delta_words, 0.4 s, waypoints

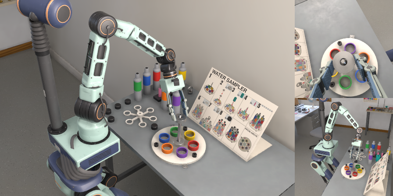R 148 1071 1325, 24 88 -40, -86 0 -51, 55. Base. Camera 1264, 0 59 81, 100 0 0

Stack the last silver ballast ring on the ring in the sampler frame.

R down 72 tipaway 0 close 10 B500500500
